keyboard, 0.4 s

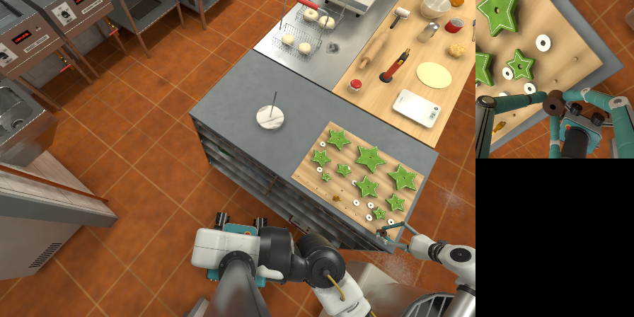R 607 964 37, -18 93 32, -37 24 -90, 27, tips 0 -19 199, 17 10 199, -18 10 199. Base. Camera 1027, -1 93 36, 100 1 0

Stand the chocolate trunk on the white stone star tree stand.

> a52 r37 w71 e1 x15
